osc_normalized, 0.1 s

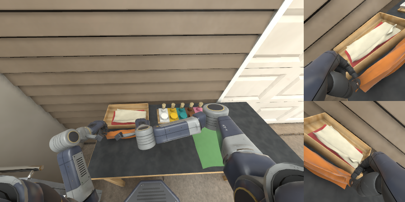R 404 61 118, 8 10 -99, 99 10 8, 0, tips 15 47 122, 15 61 125, 7 45 63, -10 43 56, -22 42 51. L 406 260 109, 7 -9 -99, -99 11 -8, 0, tips 16 -43 122, 16 -58 124, 7 -45 63, -10 -43 56, -22 -42 51. Base. Camera 114 -2 672, 70 -3 -72, -4 -100 0

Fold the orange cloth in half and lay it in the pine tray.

[0.021, -0.002, 0.061, 0.001, -0.016, -0.001, 1.00, 0.000, 0.000, 0.000, 0.000, 0.000, 0.000, 0.000, 0.000, 0.000, 0.000, 0.000, 0.000, 0.000, 0.000, 0.000, 0.024, 0.003, 0.068, -0.013, -0.018, 0.003, 1.00, 0.000, 0.000, 0.000, 0.000, 0.000, 0.000, 0.000, 0.000, 0.000, 0.000, 0.000, 0.000, 0.000, 0.000, 0.000, 0.000, 0.000, 0.000]
